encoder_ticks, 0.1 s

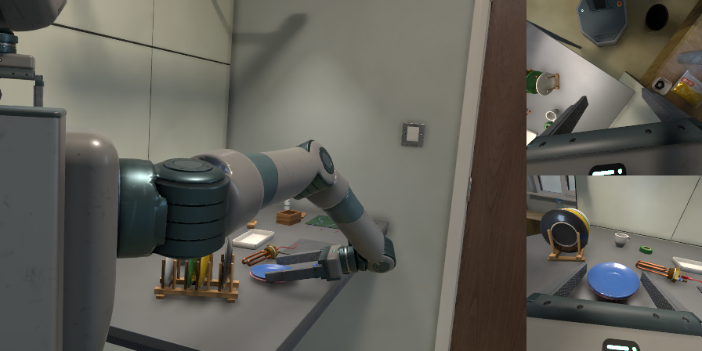R joints 98 42 146 57 87 108 -147, 597 -577 29, 50 83 -26, 86 -52 0, 128. L joints 126 18 -98 84 -57 97 -114, 580 46 334, 0 0 -100, 0 100 0, 128. Torso joints 661. Camera -556 -123 427, 94 -33 -13, -32 -94 6
3161,2524,3711,2700,3042,3282,378,128,3478,2249,932,3000,1402,3152,747,128,661

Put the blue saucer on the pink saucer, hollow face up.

3195,2523,3685,2714,3029,3290,390,128,3478,2250,932,3000,1402,3151,747,128,661
